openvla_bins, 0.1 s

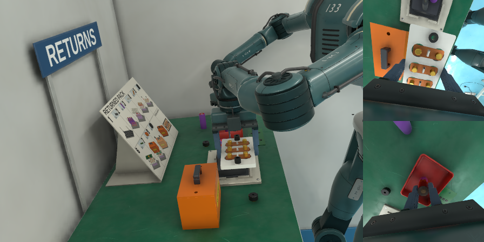R 180 -5 1516, 15 93 34, 77 -33 55, 25. L 147 80 1007, 15 93 34, 98 -10 -16, 84. Base. Camera 593, -15 -93 -34

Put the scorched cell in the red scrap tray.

128 128 128 128 128 128 98 128 128 128 128 128 128 173 128 128 128
